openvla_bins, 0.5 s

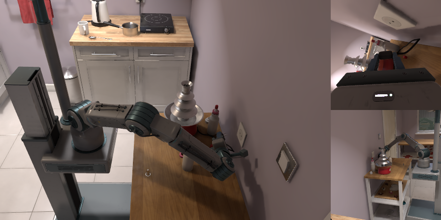R 250 129 1156, 17 -40 90, 38 87 31, 39. Base. Camera 975, 4 -78 -63

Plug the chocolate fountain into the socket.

136 125 122 172 113 185 67 128 128 128
